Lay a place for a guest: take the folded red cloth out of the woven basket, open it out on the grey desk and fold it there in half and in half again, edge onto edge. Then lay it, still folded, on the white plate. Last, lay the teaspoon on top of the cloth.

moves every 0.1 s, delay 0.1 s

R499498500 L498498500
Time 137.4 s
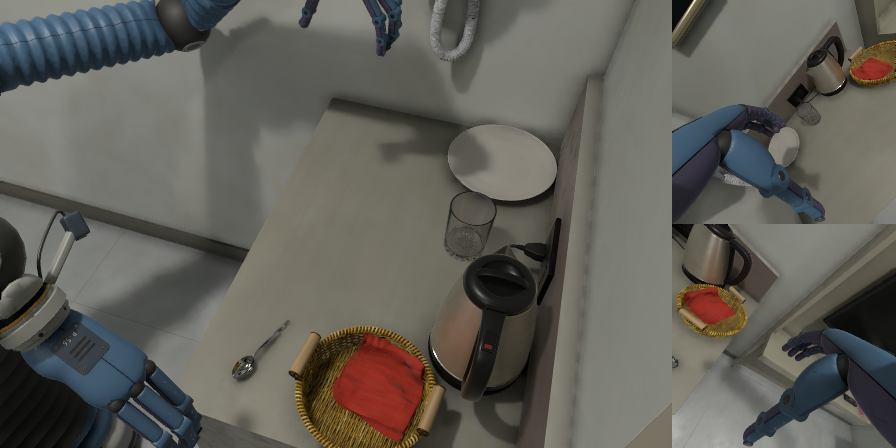C550 R448650317500600500588500453116t515473639i523611642m506611642r489611637e351611229 L502627456500600500412500547116t515527639i523389642m506389642r489389637e419662523

R501499501t500503501i500496500m500496500r500496500 L498499499t500497501i500504500m500504500r500504500
R505500503t500506502i500493500m500493500r500493500 L498501499500501500500t500494502i500507500m500507500r500507500
R514503506t500509502i500491500m500490500r500490500 L497505498500502500500t500491502i500510500m500510500r500510500
R524505510501501500500t500510501i500490500m500490500r500490500 L496510497501503500500t500490501i500510500m500510500r500510500
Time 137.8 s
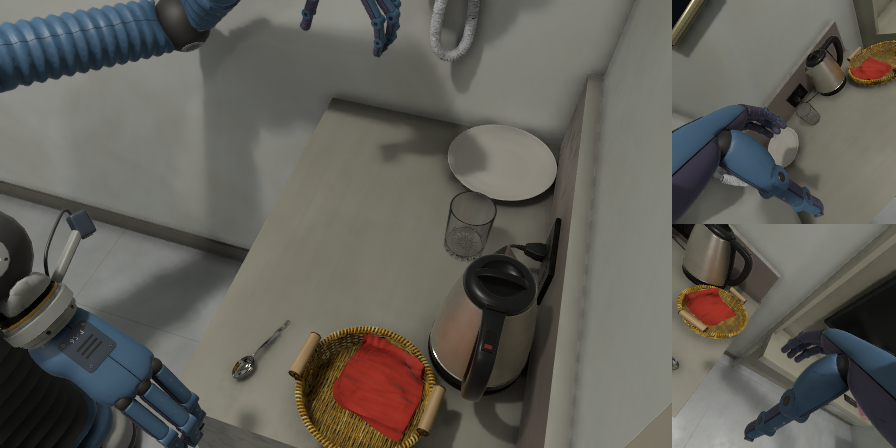C550 R450651318500600500589500453112t515478640i523605642m506605642r489606637e352611230 L502628456500600500412500547112t515522640i523395642m506395642r489394637e419662523

R531507514501501501500t500508503i500490500m500490500r500490500 L495516496501504501500t500492503i500510500m500510500r500510500
R535508516500501501500t500508501i500490500m500490500r500490500 L494520495500505501500t500492501i500510500m500510500r500510500
R536509517500501500500t500511500i500490500m500490500r500490500 L493524494500507501500t500489500i500510500m500510500r500510500
R536509517501501500500t500512499i500490500m500490500r500490500 L493527494501507501500t500495498i500510500m500511500r500510500
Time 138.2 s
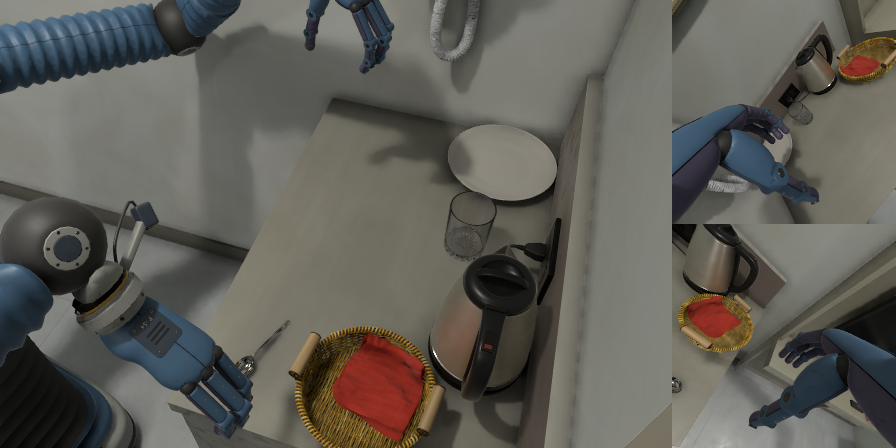C550 R464655324498600501588502452086t515490643i523591642m506591642r490592637e361612239 L500636454499600501415498553085t515509643i523409642m506409642r490408637e416666525

R536508516501501500500t500504499i500490500m500489500r500490500 L492527493501507501500t500497499i500510500m500511500r500510500
R537508515t500503500i500489500m500489500r500490500 L492528493501507501500i500510500m500510500r500510500
R537509516500501500500t500504498i500489500m500489500r500489500 L492528494501508501500t500492500i500511500m500510500r500511500
R536511516t500507499i500489500m500490500r500489500 L493527495501507501500t500491501i500511500m500510500r500511500
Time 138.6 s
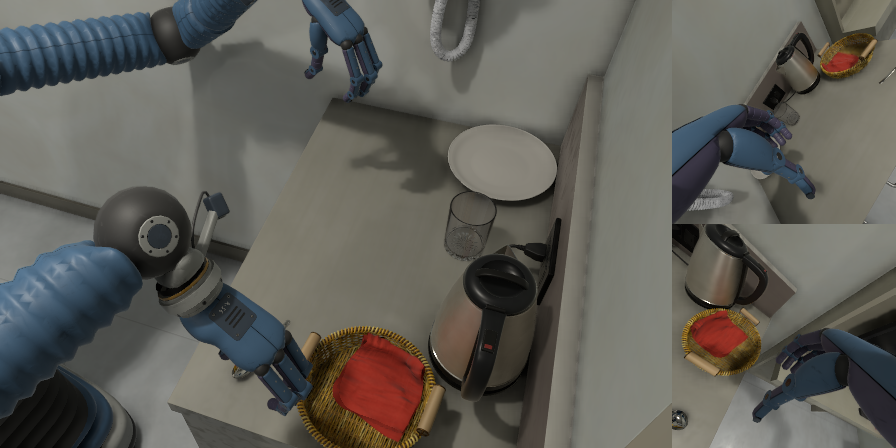C550 R480659332497600502587504451065t515497643i523577642m506577642r490578637e372615251 L497649451497600502422496562067t515505642i523423642m506423642r490422637e412672526

R535513516501501500500t500506501i500490500m500490500r500489500 L494525496501508501500t500490501i500511500m500511500r500511500
R534515515501501500500t500508501i500495500m500495500r500495500 L494522497500509501500t500489501i500510500m500510500r500510500
R530515513t500509501i500496500m500496500r500496500 L494520498500510500500t499490501i500505500m500505500r500505500
R524513510500501499500t500510501 L495520499500511500500t499490501i500505500m500505500r500505500
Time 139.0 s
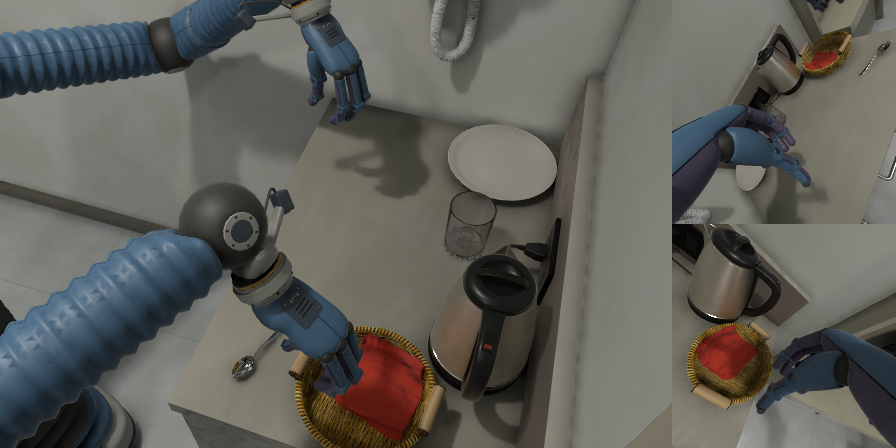C550 R495666339495600503586506450045t515506644i523566642m506566642r490567637e381618266 L495660450496600504430495571039t515491644i523437642m506436642r490436637e408679527

R519512508t500511501m500498500 L495520500500512500500t500490500m500504500
R516513506500501499500t500504500i500497499m500498499 L496520500500511500500i500501500m500501500r500503500
R515514506t500513501i499491497m500495498 L496520500500511500500t500491501i499506498m500504499
R514514506t500501500i500501500m500500501 L496521500500512500500t500499500i500501500m500501500
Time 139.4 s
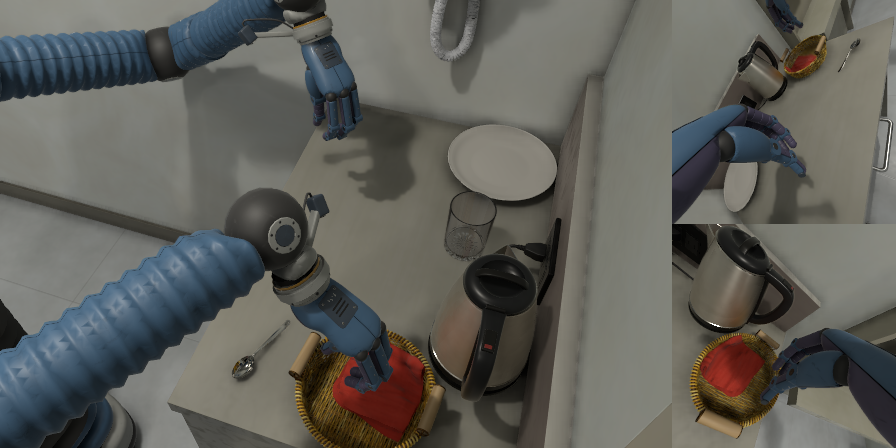C550 R504672342495600503586506449031t515516645i523562642m506563642r490565637e386621275 L494670450497600504443495582024t515479644i523440642m506440642r490440637e404684527

R514514506t500502500i500502501m500501501 L496521501500512500500t500499500
R513515506500501499500t500497499i501505502m500502501 L496520501500511500500t500491500i500503499m500502499
R512517505m500501500 L496518501500510500500t500499500i500499500m500499500
R512517504i500501500 L496516500500509500500
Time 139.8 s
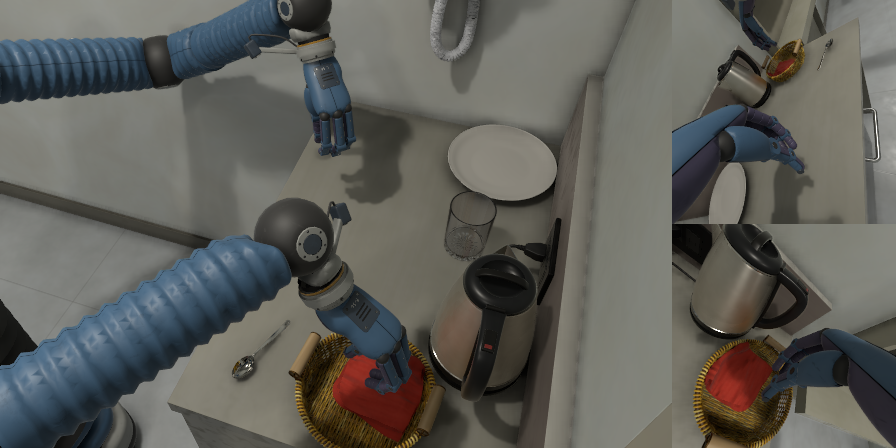C550 R511679345496600503585505448029t515519644i523563642m506563642r490565637e390625282 L493680451498600504458495591014t515472645i523444641m506443641r490440637e401689527

R510514504 L497511500500507500500
R507510503 L497506500500505500500
R503506502 L498502500
R500501500
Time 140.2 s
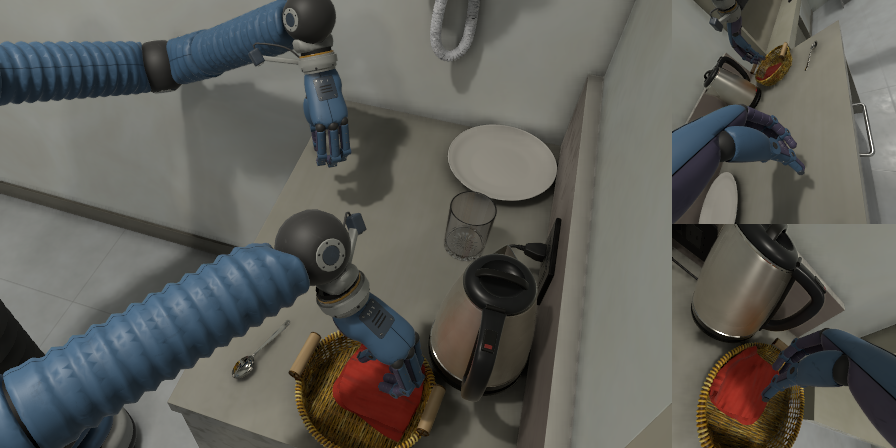C550 R515686347496600503585505448029t515519644i523564642m506564642r490565637e392629288 L492685451498600505467495594020t515476645i523441642m506441642r490440637e400692527

hold
hold
hold
R498502500
R498506501
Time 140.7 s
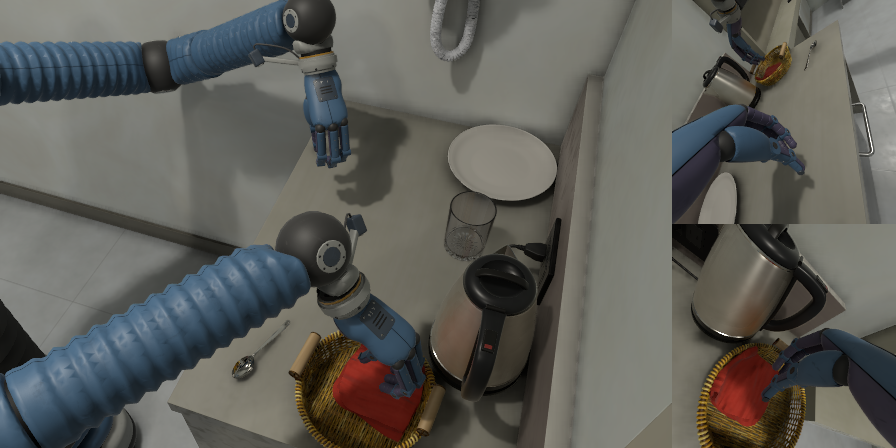C550 R515686347496600503585505448029t515519644i523564642m506564642r490565637e392629288 L492685451498600505467495594020t515476645i523441642m506441642r490440637e399692527

R497512502
R496517502
R496520501
R497519501
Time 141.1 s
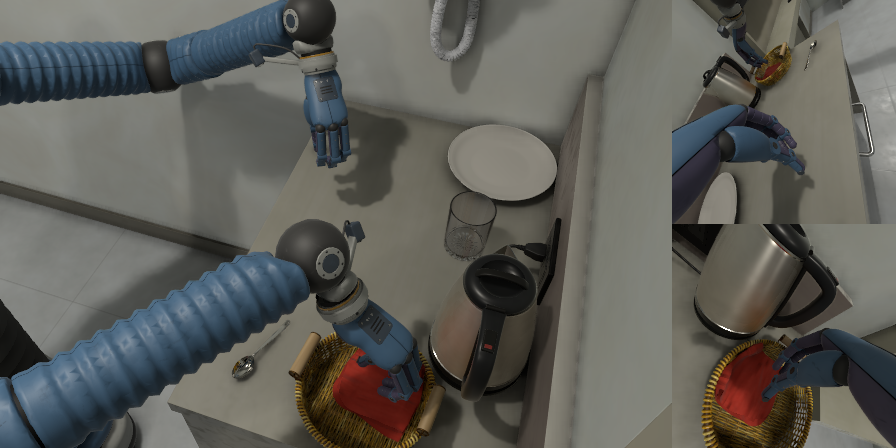C550 R515692348496600503585505448029t515519644i523564642m506564642r490565637e392632288 L492685451498600505467495594020t515476645i523441642m506441642r490440637e399692527

R498514501
R499508500
hold
hold
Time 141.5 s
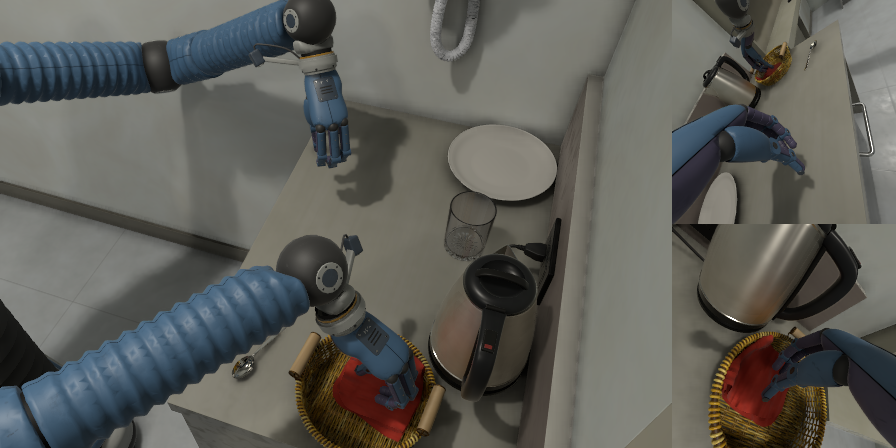C550 R514699348496600503585505448029t515519644i523564642m506564642r490565637e392636288 L492685451498600505467495594020t515476645i523441642m506441642r490440637e399692527

hold
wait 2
R497497499
hold
hold
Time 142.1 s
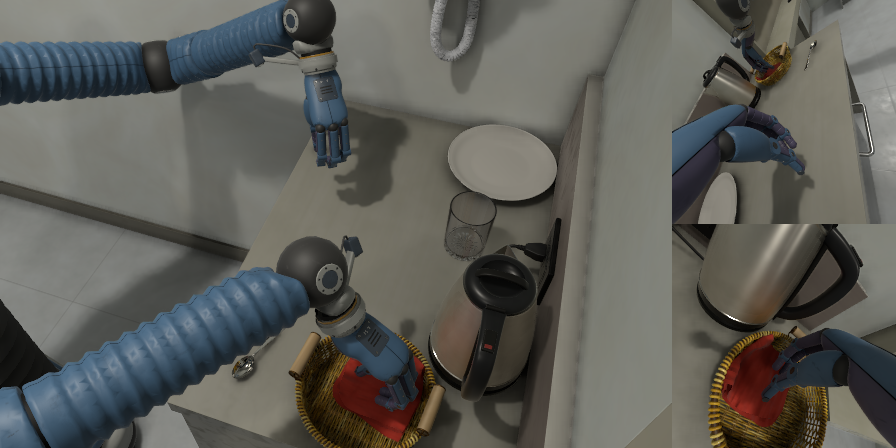C550 R514699348496600503585505448029t515519644i523564642m506564642r490565637e392636288 L492685451498600505467495594020t515476645i523441642m506441642r490440637e399692527

hold
hold
R499500500
R499502500
R498503500
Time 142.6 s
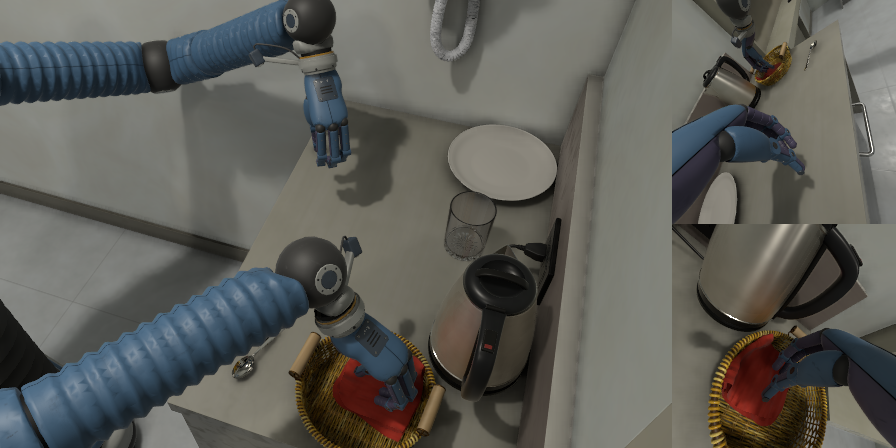C550 R514699348496600503585505448029t515519644i523564642m506564642r490565637e392636288 L492685451498600505467495594020t515476645i523441642m506441642r490440637e399692527

R498503499
R498503499
R499503500
R499503500
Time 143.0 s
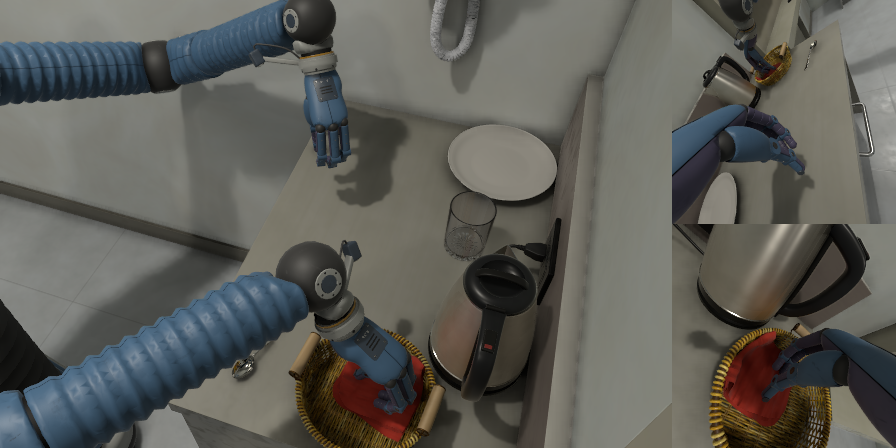C550 R514702348496600503585505448029t515519644i523564642m506564642r490565637e392637288 L492685451498600505467495594020t515476645i523441642m506441642r490440637e399692527

R499503500
R498503500
R498503500
R499503499
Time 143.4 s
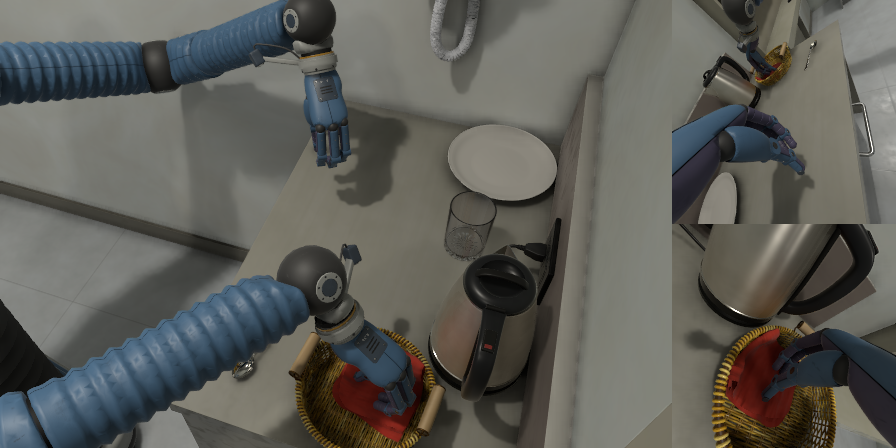C550 R514704348496600503585505448029t515519644i523564642m506564642r490565637e392638288 L492685451498600505467495594020t515476645i523441642m506441642r490440637e399692527

R499503499
R498498500
hold
Rt499499500
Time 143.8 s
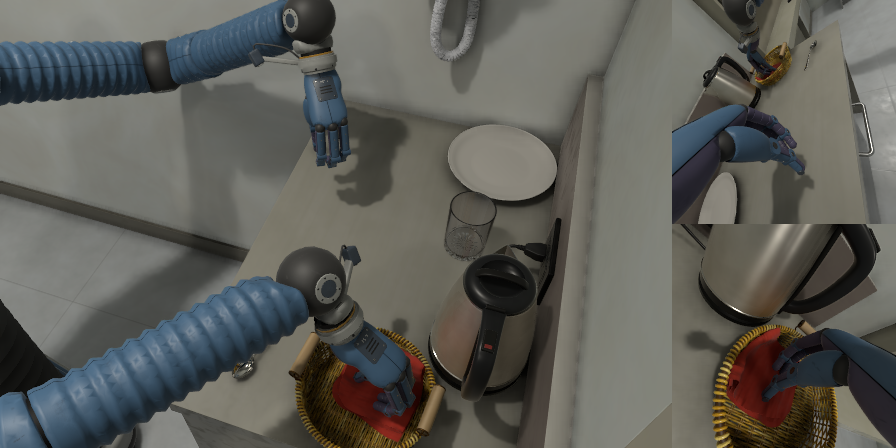C550 R514704348496600503585505448029t515519644i523564642m506564642r490565637e392638288 L492685451498600505467495594020t515476645i523441642m506441642r490440637e399692527

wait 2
Ri500501501
R499498499
R499499499
Rt500503500i500498500m500497500r500497500
Rt500505500i500495500m500495500r500495500
Ri500495500m500495500r500495500
